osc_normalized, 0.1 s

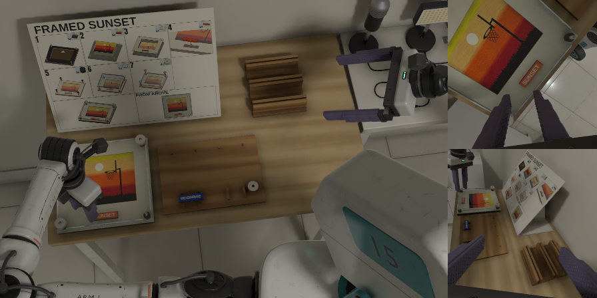R 531 -1 1066, 19 82 -54, 98 -22 0, 128. L 290 547 877, -14 2 -99, -57 -82 6, 39. Base. Camera -64 210 2131, 38 2 -92, 5 -100 0

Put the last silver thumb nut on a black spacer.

[0.000, 0.000, 0.000, 0.000, 0.000, 0.000, -0.99, 0.042, -0.142, 0.003, 0.010, 0.054, 0.030, 0.39, 0.000, 0.000, 0.000]
